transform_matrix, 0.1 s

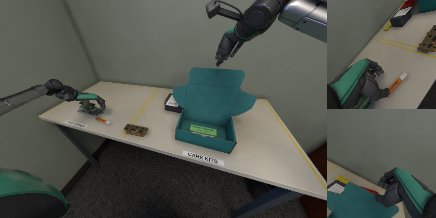R 649 -26 1168, 34 18 -92, 94 -2 34, 26, tips 15 26 124, 21 67 126, 4 68 125, -13 68 122, -28 70 109. L 495 573 905, 3 -1 -100, -94 35 -4, 47, tips 15 -16 125, 21 -77 125, 4 -78 125, -13 -78 121, -28 -81 109. Base. Head 19 30. Camera 150 29 1288, 74 28 -62, 32 -95 -5
right matrix: -0.043 0.941 0.336 0.649 0.984 -0.019 0.179 -0.026 0.175 0.338 -0.925 1.168; gripper: 0.026; thumb: 0.015 0.026 0.124; index: 0.021 0.067 0.126; middle: 0.004 0.068 0.125; ring: -0.013 0.068 0.122; little: -0.028 0.070 0.109
left matrix: -0.350 -0.936 0.033 0.495 -0.937 0.350 -0.014 0.573 0.001 -0.036 -0.999 0.905; gripper: 0.047; thumb: 0.015 -0.016 0.125; index: 0.021 -0.077 0.125; middle: 0.004 -0.078 0.125; ring: -0.013 -0.078 0.121; little: -0.028 -0.081 0.109
base: 0.000 0.000 0.000
head: 0.329 0.526

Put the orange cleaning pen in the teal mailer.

right middle: 0.004 0.067 0.125; ring: -0.012 0.068 0.122
left matrix: -0.366 -0.930 0.024 0.489 -0.931 0.366 -0.017 0.568 0.007 -0.029 -1.000 0.886; index: 0.021 -0.078 0.125; middle: 0.004 -0.079 0.125
